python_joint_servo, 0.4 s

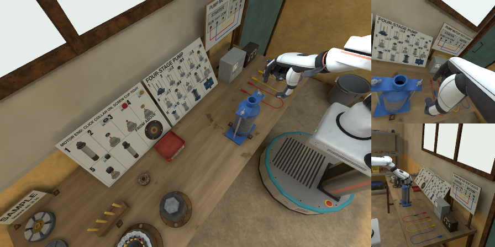R joints -51 -11 113 -66 81 73, 461 274 262, 14 9 -99, 87 -48 8, 41, tips 20 24 170, 21 111 174, 9 62 106, -15 57 94, -30 55 84. Torso joints 403. Base. Camera 371 864 802, 40 -36 -84, -75 -66 -8
arm.servo_j([-0.894, -0.196, 1.965, -1.154, 1.410, 1.268])
arm.gripper.move(0.041)
arm.move_thumb(0.020, 0.024, 0.170)
arm.move_index(0.021, 0.111, 0.174)
arm.move_middle(0.009, 0.062, 0.106)
arm.move_ring(-0.015, 0.057, 0.094)
arm.move_little(-0.030, 0.055, 0.084)
torso.move(0.403)
base.move(0.000, 0.000, 0.000)

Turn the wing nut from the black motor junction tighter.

arm.servo_j([-0.969, -0.214, 1.868, -1.345, 1.740, 1.350])
arm.gripper.move(0.049)
arm.move_thumb(0.022, 0.018, 0.176)
arm.move_index(0.021, 0.115, 0.178)
arm.move_little(-0.029, 0.055, 0.085)
